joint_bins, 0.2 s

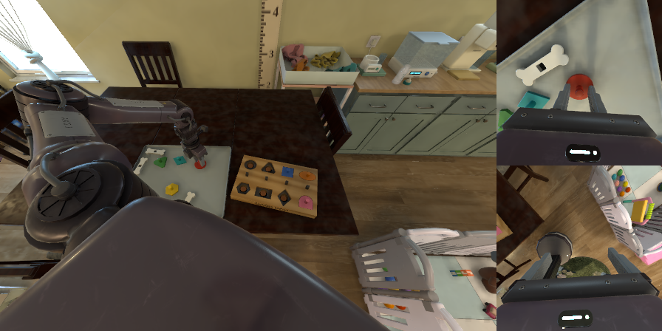R joints -16 131 8 107 -66 34 124, 431 -408 301, 0 0 -100, 0 -100 0, 110. L joints 92 83 -124 91 -58 0 -84, 368 505 28, 0 0 -100, -3 -100 0, 34. Torso joints 889. Base. Head 35 55. Camera 114 42 674, 47 33 -82, 57 -82 0

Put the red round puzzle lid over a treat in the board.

128 128 128 128 128 128 128 255 128 127 128 128 128 128 129 78 128 128 128 128 128 128
